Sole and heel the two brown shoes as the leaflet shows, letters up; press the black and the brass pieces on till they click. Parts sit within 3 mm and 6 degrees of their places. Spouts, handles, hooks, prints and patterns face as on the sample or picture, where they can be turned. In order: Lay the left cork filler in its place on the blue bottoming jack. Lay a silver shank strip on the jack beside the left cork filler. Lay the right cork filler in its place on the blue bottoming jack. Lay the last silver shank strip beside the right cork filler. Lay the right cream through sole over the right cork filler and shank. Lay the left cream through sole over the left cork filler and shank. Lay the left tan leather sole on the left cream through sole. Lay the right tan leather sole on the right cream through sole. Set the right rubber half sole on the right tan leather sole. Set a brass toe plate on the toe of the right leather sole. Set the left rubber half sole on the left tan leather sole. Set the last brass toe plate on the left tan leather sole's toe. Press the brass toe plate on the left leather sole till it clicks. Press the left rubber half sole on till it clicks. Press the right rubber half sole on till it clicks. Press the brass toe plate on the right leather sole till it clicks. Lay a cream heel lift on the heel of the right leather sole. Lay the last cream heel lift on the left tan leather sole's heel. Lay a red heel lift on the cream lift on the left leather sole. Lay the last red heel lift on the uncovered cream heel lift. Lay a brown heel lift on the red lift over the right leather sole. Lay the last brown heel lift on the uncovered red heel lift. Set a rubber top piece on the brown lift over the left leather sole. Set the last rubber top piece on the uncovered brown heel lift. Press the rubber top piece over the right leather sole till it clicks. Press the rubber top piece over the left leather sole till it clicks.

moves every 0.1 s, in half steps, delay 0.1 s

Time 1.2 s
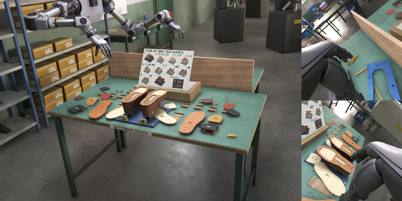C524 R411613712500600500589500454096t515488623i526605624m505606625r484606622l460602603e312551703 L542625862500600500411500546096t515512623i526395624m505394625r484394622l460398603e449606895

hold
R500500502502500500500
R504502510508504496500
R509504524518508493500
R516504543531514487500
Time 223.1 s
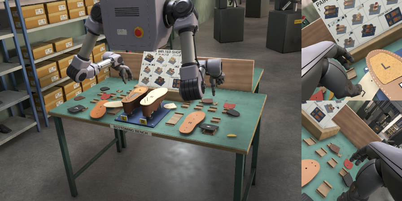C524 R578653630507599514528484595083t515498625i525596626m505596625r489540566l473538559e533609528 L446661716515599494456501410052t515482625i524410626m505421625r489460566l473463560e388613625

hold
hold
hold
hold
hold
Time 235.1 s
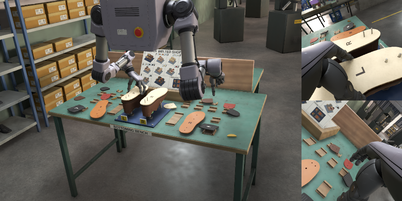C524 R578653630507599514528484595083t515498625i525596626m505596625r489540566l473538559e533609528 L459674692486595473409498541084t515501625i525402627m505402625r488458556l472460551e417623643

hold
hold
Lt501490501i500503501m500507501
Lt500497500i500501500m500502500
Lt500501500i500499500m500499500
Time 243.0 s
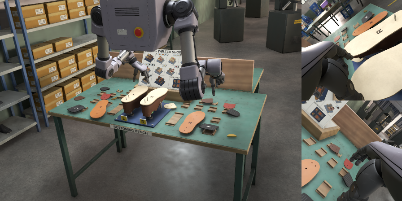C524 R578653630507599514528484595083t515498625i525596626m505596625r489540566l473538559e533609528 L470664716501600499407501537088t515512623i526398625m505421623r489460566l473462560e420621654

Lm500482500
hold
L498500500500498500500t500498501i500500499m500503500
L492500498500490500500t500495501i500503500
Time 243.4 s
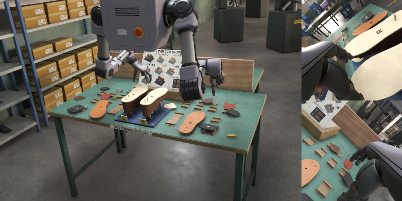C524 R578653630507599514528484595083t515498625i525596626m505596625r489540566l473538559e533609528 L471664716501600499407501536096t515512623i526398625m505395625r489460566l473462560e420621654

L484502497500478500500t500496501i500503500m500505500
L474502495500466500500t500494501i500500499m500503500
L464504494500456500500i500497498
L456504492500446500500
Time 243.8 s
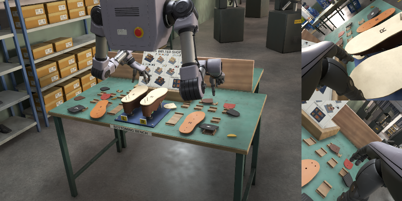C524 R578653630507599514528484595083t515498625i525596626m505596625r489540566l473538559e533609528 L467664715501600499402501522090t515508624i525405627m505400625r489460566l473462560e414621650

L452504492500438500500t500501500i501492498
L450504492500436498500t500496501i501495499m500504500r500500499l500500499
L452506492502438498500t500492502i500499500m500506501r500499498l500500498
L450506492502436500500t500494501i500501500m500503500r500500499
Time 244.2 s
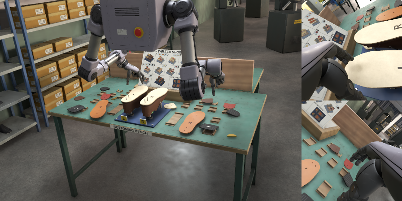C524 R578653630507599514528485595083t515498625i525596626m505596625r489540566l473538559e533609527 L457665714501600499402501479089t515505625i525400626m505402625r489460565l473462560e397617639

L452506492500436500500t500503499i500498499m500495500r500500501l500499500
L450510492500436500500t500510497i501495498m500490499l500500501
L450512492500436502500t500510498
L450516492500436502500t500507498r500500501
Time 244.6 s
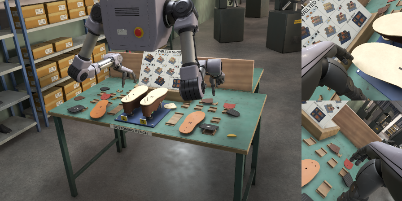C524 R578653630507599514528484595083t515498625i525596626m505596625r489540566l473538559e533609527 L447666712502600500423502436088t515503625i525399626m505400625r489460565l473462559e388613626

L450520494500434502500i500499500
L450522492500436502500
L450524492500436502500
L452524492500436502500
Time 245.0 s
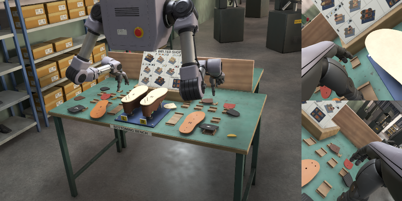C524 R578653630507599514528484595083t515498625i525596626m505596625r489540566l473538559e533609528 L436670711501600500461501408096t515510623i526396625m505396625r489460566l473462559e390613616

L450524492500434502500
L450524492500436502500
L450524492500436502500
L448526492500434502500
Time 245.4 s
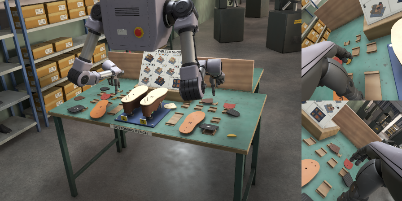C524 R578653630507599514528484595083t515498625i525596626m505596625r489540566l473538559e533609528 L426674709501600501507501400096t515510623i526397625m505396625r489460566l473462559e394614610

L450526492500434502500
L450524494498434502500
L450522494498434502500
L450522492498434502500
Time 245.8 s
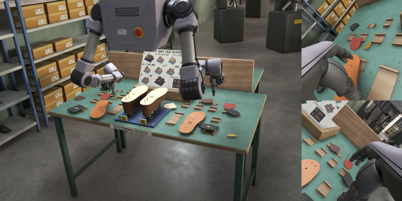C524 R578653630507599514528484595083t515498625i525596626m505596625r489540566l473538559e533609528 L415679707501600501553501415096t515510623i526397625m505396625r489460566l473462559e398616610

L450524492498434502500
L450524492498434502500
L450522494498436502500
L456520494498442502500
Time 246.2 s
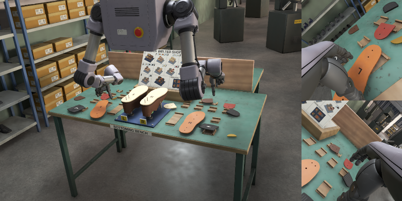C524 R578653630507599514528484595083t515498625i525596626m505596625r489540566l473538559e533609528 L404684706500600501586500450096t515510623i526397625m505396625r489460566l473462559e400618616

L462518494498450502500
L470512495500462502500
L478508495500472500500
L488506497498484500500
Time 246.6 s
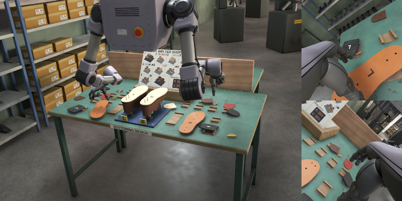C524 R578653630507599514528484595083t515498625i525596626m505596625r489540566l473538559e533609528 L396688705499600501599501485096t515510623i526397625m505396625r489460566l473462559e400619623

hold
hold
hold
L498512502500498500500
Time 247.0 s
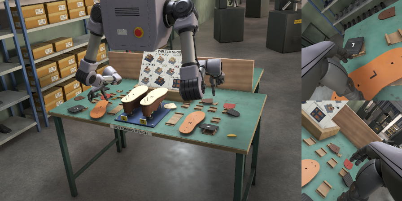C524 R578653630507599514528484595083t515498625i525596626m505596625r489540566l473538559e533609528 L394688704499600500600501492096t515510623i526397625m505396625r489460566l473462559e400619625

L498526506500496500500
L496540510500496500500
L493550512500494500500
L494552510500494500500
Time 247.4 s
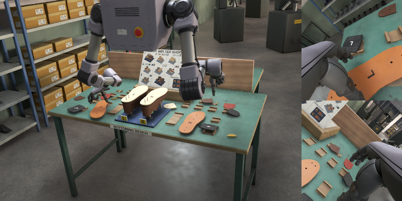C524 R578653630507599514528484595083t515498625i525596626m505596625r489540566l473538559e533609528 L393695706499600500600501495096t515510623i526397625m505396625r489460566l473462559e404620629

L498548508500496500500
L498536504
L500526500
L500512500
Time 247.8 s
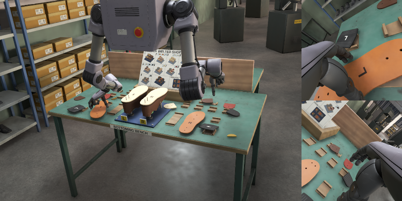C524 R578653630507599514528484595083t515498625i525596626m505596625r489540566l473538559e533609528 L392704707499600499600501497096t515510623i526397625m505396625r489460566l473462559e408622633

L500504500
hold
Lt500495501i500505500m500505500
Lt500494501i499506500m500506500
